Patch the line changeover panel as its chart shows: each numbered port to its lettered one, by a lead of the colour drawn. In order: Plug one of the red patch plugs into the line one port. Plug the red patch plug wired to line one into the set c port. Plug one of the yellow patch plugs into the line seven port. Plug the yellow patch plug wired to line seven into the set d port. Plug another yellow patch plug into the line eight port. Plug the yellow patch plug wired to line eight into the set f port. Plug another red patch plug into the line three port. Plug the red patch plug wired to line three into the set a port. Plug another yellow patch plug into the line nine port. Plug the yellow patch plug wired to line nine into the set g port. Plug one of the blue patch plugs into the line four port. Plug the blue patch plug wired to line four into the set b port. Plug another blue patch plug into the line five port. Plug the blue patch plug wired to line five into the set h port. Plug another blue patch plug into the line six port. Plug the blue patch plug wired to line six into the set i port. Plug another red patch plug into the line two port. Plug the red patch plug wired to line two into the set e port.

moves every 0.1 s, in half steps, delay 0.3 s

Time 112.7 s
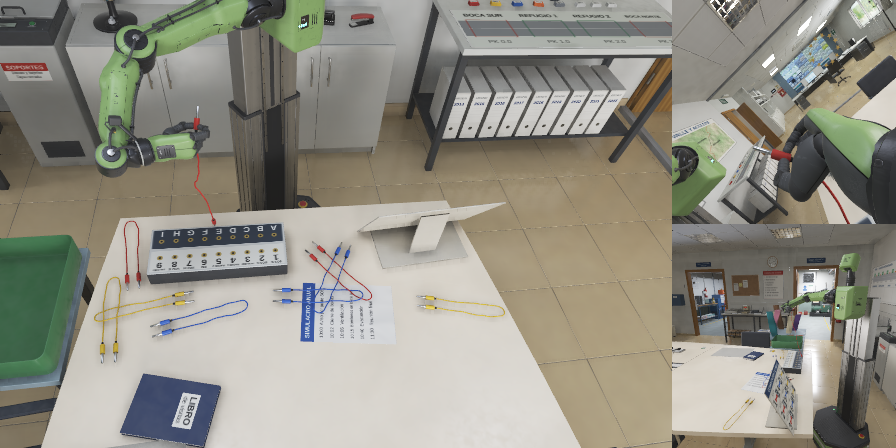C551 R433696480533518593594489468001t518535606i519557608m506545563r490543556e394666508

R500500500
hold
hold
hold
R504498496493502496500
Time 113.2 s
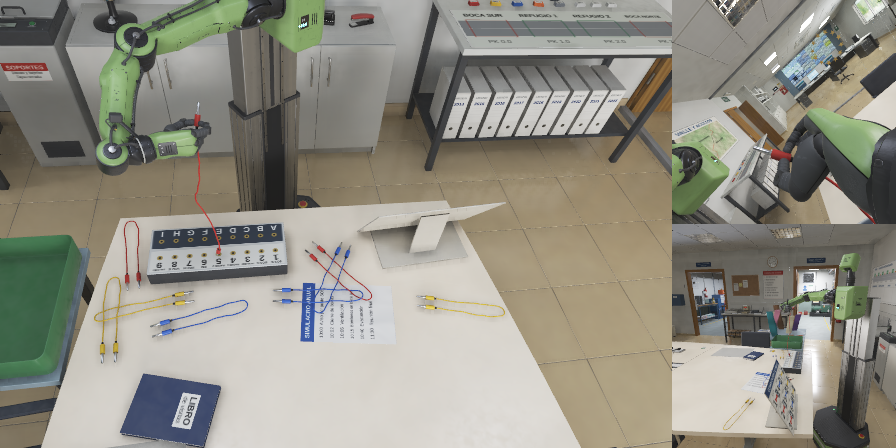C551 R434694480532518593595489470001t518535606i519557608m506545563r490543556e394665508

R509496492488504490500
R512496489481506485500
R512496486476508484500
R513494482472510479500
R516492479470510476500
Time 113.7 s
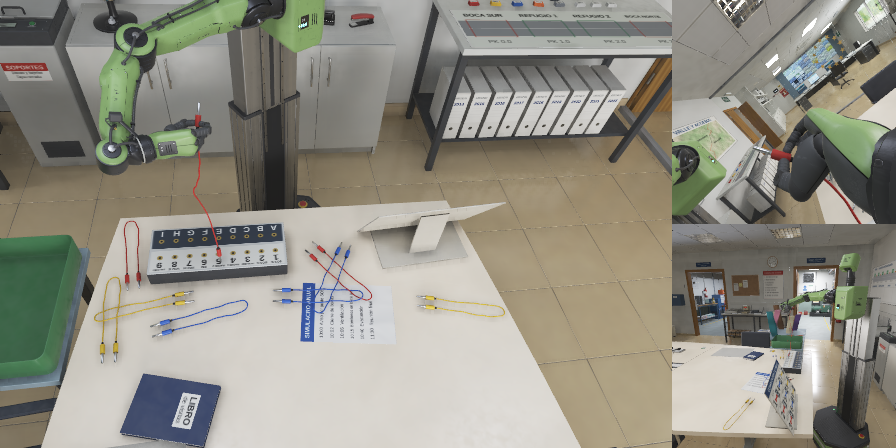C551 R434694479534521592594485469001t518535606i519557608m506545563r490543556e394665508

R521492475465512475500
R522492471460514472500
R525492465456518467500
R530492461454522466500
R533492456450526464500
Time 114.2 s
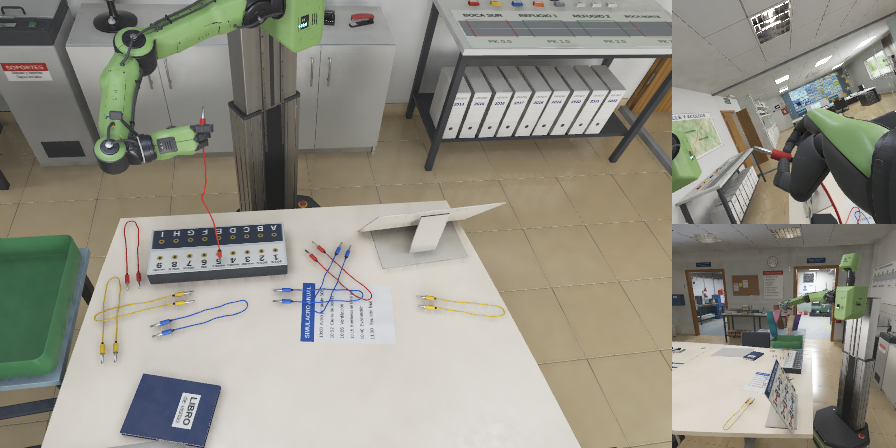C551 R439693473548537580585457469001t518535606i519557608m506545563r490543556e394668509

R536494450447528464500
R537492443447532464500
R539492439449536463500
R540492435449538463500
R543490432450542467500
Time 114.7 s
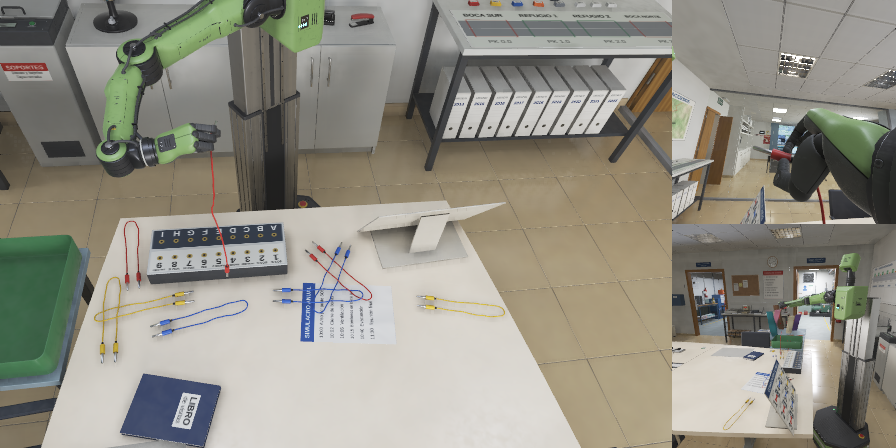C551 R448691460575547546560422482001t518535606i519557608m506545563r490543556e394677509

R545490428453546470500
R545490422454550472500
R546488418457554475500t501520488r500501500
R547488415460556477500
R547490410464560482500
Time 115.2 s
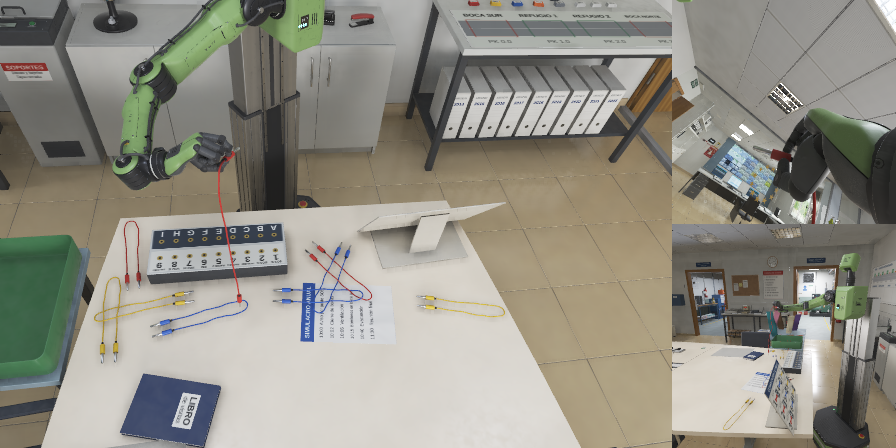C551 R460687440596529494529405509001t518535606i519557608m506545563r490543556e401690508

R551492405468566486500
R554494403473568492500
R557496403479570498500
R558500404486570505500
R561504407491570514500
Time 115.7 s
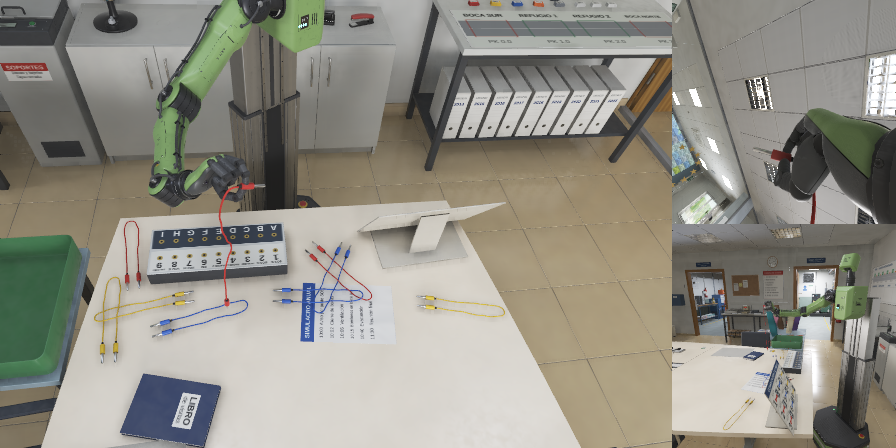C551 R473683415580499440522407531001t517535606i519557608m506545563r490544556e416702504

R565508417499566523500
R569510427505560528500
R568510441509550533500
R567508454513542537500
R563508465514534539500
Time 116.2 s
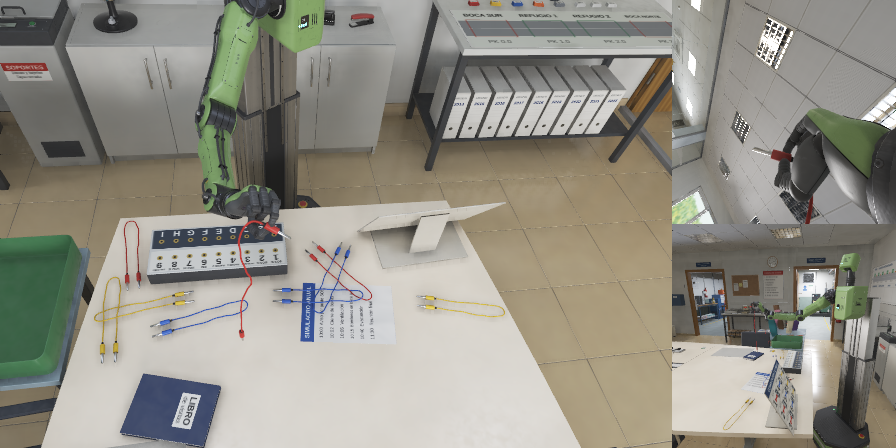C551 R487683388529492404547414521001t517535606i519557607m506545563r490544556e441708498

R560506476513526537500
R557504485512520536500
R554502493510514534500
R548500499510510531500
R542498501509506527500
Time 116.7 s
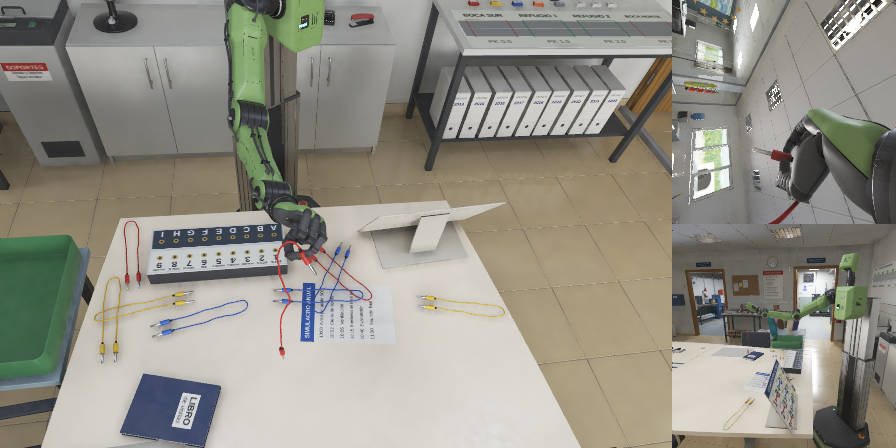C551 R503686376492505400575435491001t517535606i519557607m506545563r490544556e463702495

R535496503506504521500
R527498502507502516500t503521487i504480487
R514500503
R506498503500500503500
R501500501
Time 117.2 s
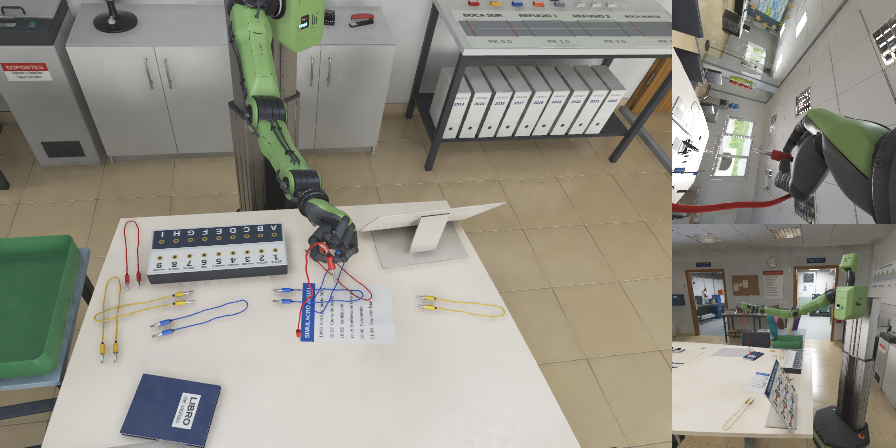C551 R515685375481509402589459479001t517535606i519557608m506545563r490544556e473696494

R500500500500500500500
hold
hold
hold
hold
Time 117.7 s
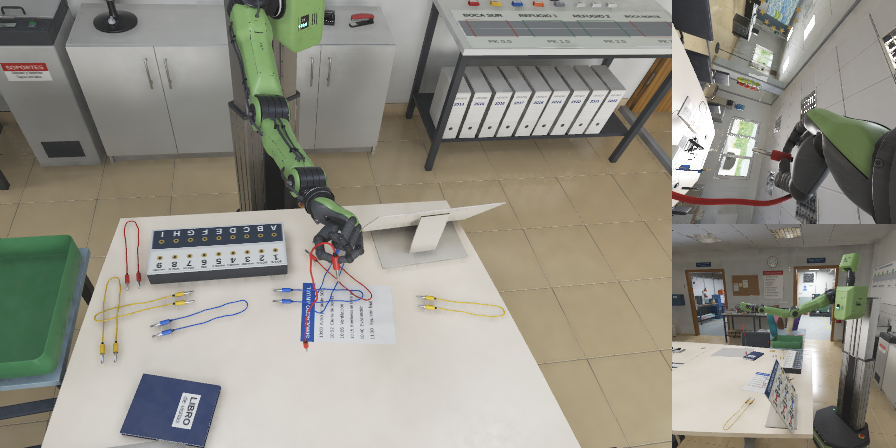C551 R517685375480509402590462478001t517535606i519557608m506545563r490544556e475695494

B500500497
B500500486
B500500468
R496498501 B500500455
R491498503 B500500454
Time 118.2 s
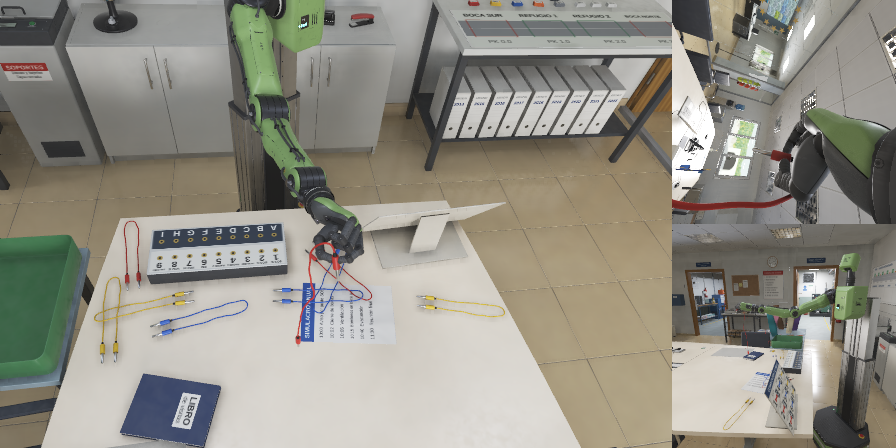C551 R517686375480510402590462478001t517535606i519557608m506545563r490544556e474695494

R494500503 B500500465
R504500502 B500500483
R511498500
hold
R504498499
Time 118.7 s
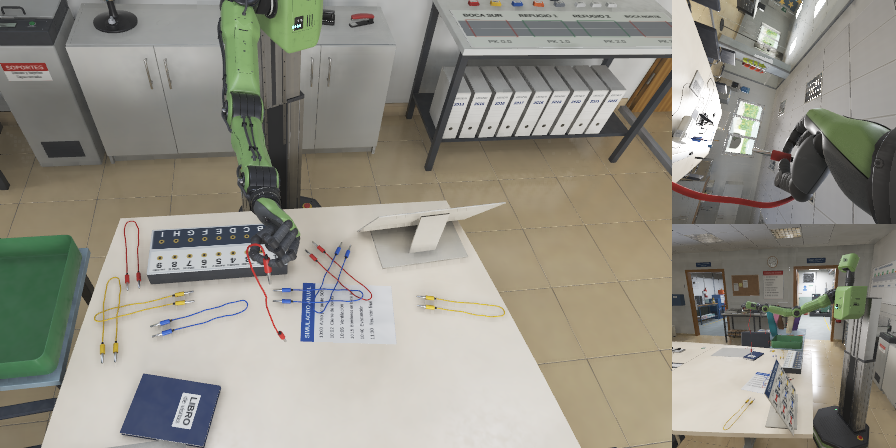C551 R482686371467510406586462465001t517535606i519557608m506545563r490544556e458696495

R497500500
hold
hold
hold
hold
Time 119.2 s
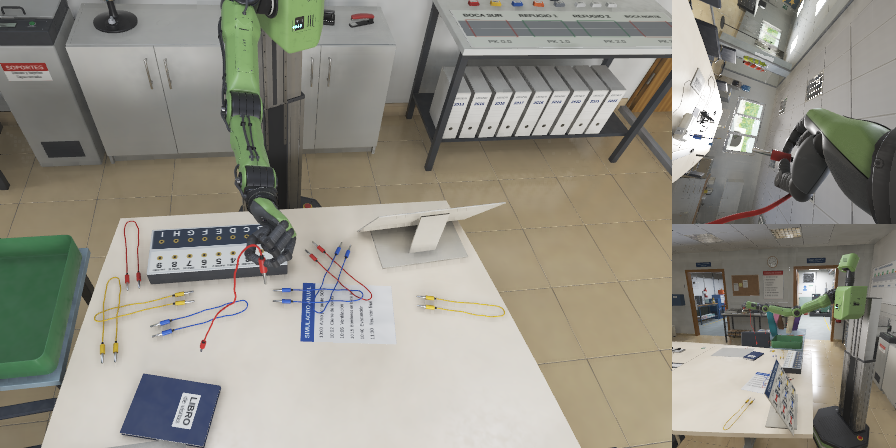C551 R482685371466510406586462465001t517535606i519557608m506545563r490544556e458695495

hold
hold
R499500501
R500510500e500512500
R501526501e500526500
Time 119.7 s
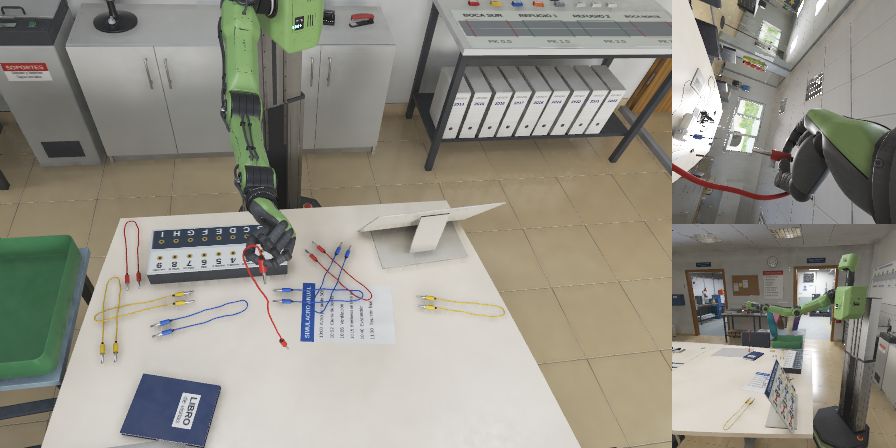C551 R482686371466510406586462465001t517535606i519557608m506545563r490544556e458696495

R503534500e500536500
R501530499e500532500
R500516500
hold
hold
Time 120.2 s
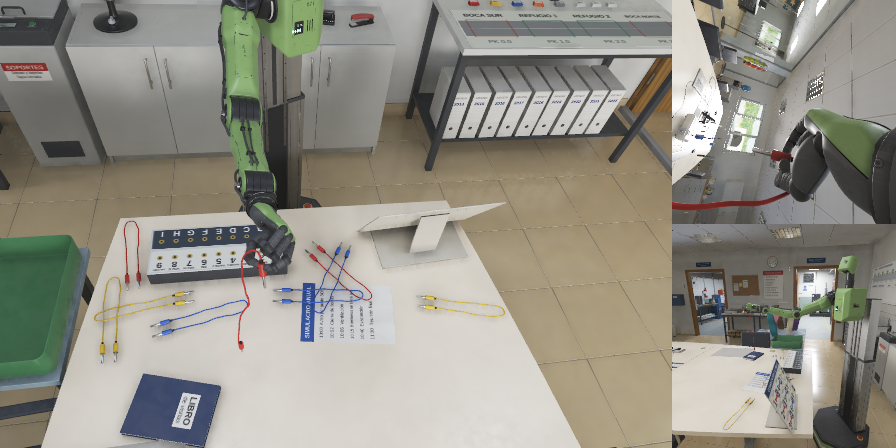C551 R482690371466510406586462465001t517535606i519557608m506545563r490544556e458700495

hold
hold
hold
hold
hold
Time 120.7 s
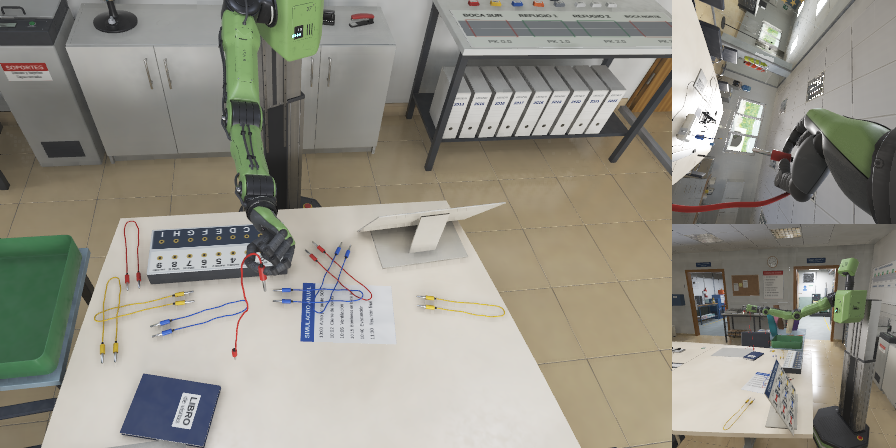C551 R482692372466510406586462465001t517535606i519557608m506545563r490544556e458703495

R497514506498500504500
R495530510496500507500
R491540514495498510500
R488548517495498513500
R487556524494498514500
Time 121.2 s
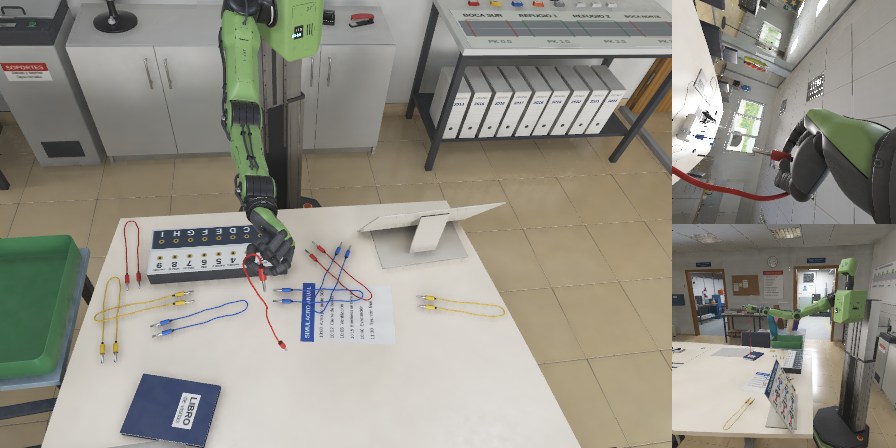C551 R482694372466509406586463465001t517535606i519557608m506545563r490544556e457704495

R485564528492498515500
R483570535491496517500
R482576542491496520500
R481582550492494521500
R481586559491492522500
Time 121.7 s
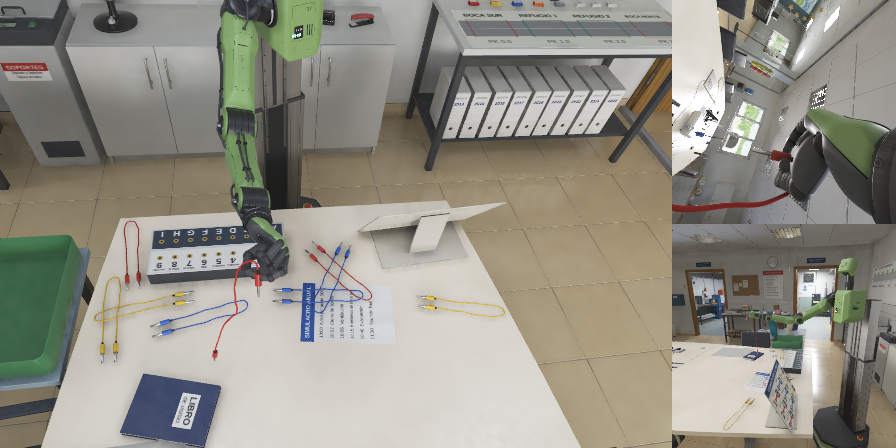C551 R479708377467500405591472469001t517535606i519557608m506545563r490544556e452714501

R482592569491490522500
R483594576492490521500
R487592583494488520500
R492590587494488517500
R496588592498486513500
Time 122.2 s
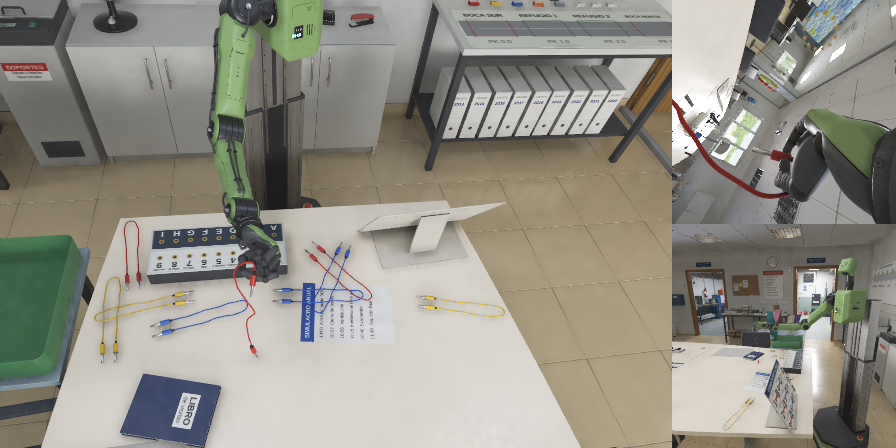C551 R474730392475486404597488477001t517535606i519557608m506545563r490544556e441730513

R498586595501488510500
R500582596504488507500
R501580598505490506500
R504578598508490503500
R505576599513492499500
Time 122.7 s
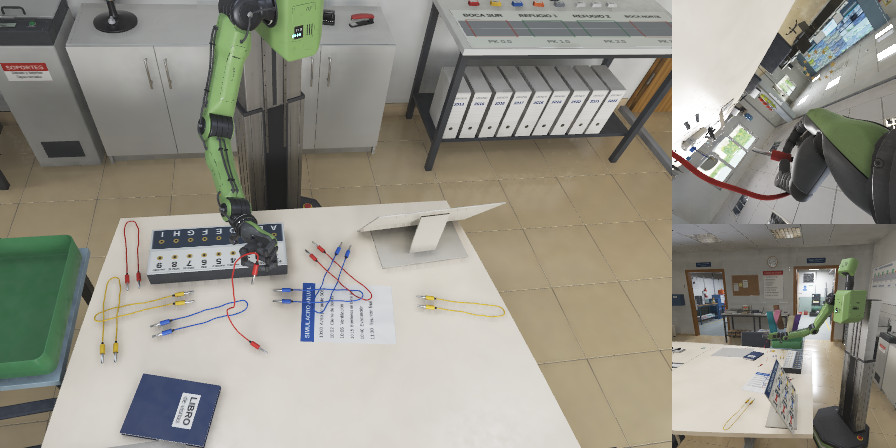C551 R473755416489481402599502488001t517535606i519557608m506545563r490544556e429742532

R505574596516494496500
R505572596519496496500
R506566591520498495500
R507562584521500494500
R508558575524502494500
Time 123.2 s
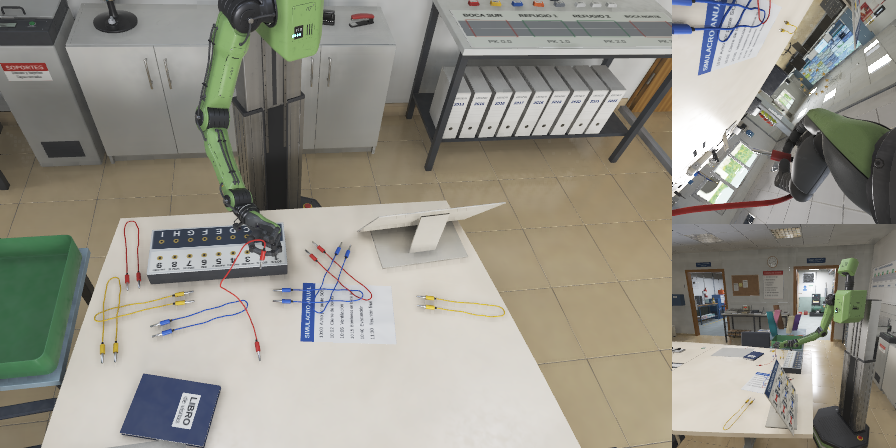C551 R474777443497491400600504497001t517535606i519557608m506545563r490544556e423748552

R508552567523504495500
R508546558521504494500
R507540551520504495500
R504534545519504496500
R504528540519504496500
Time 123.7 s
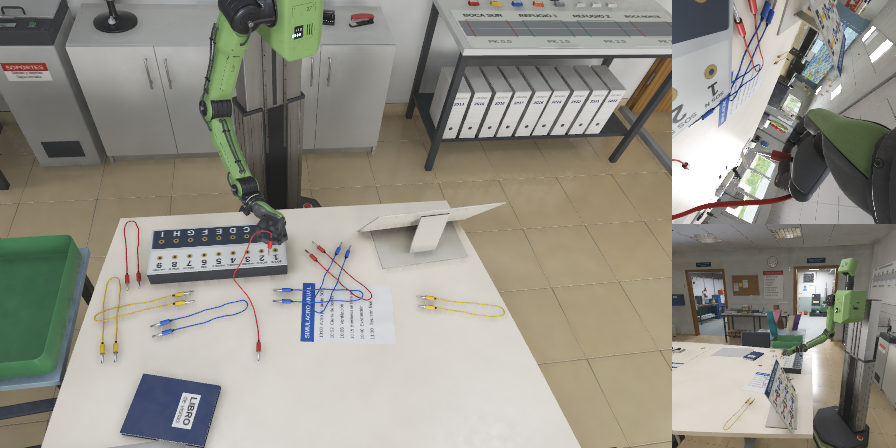C551 R476795465497512401600499496001t517535606i519557608m506545563r490544556e423751568

R505524531514504498500
R503518524511502498500
R501510516
hold
hold
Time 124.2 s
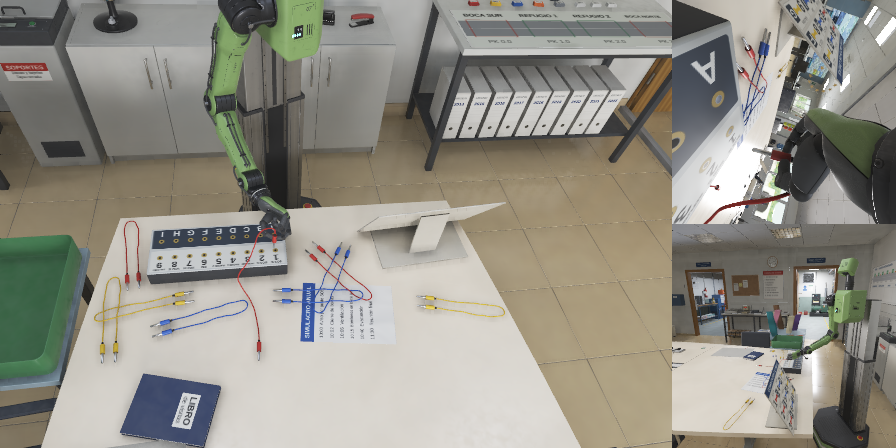C551 R478804476494528404600496492001t517535606i519557608m506545563r490544556e425751577

hold
hold
hold
hold
hold
